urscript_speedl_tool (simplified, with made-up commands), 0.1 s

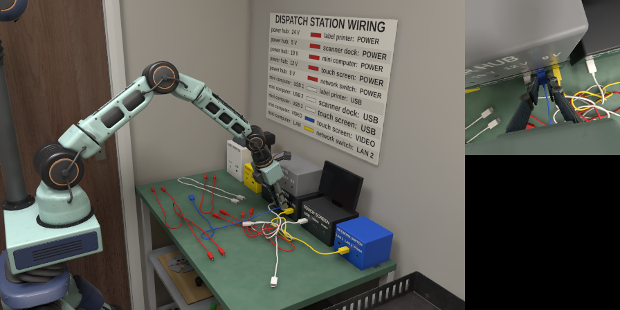R 174 670 1319, 36 91 19, 48 0 -88, 20. Base. Camera 730, 0 35 94, 100 -1 0

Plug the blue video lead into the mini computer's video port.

speedl(in_tool([0.005, 0.002, 0.002, 0.00, 0.00, 0.00]), a=5)
rq_move(191)
set_base([-0.003, 0.000, 0.00])
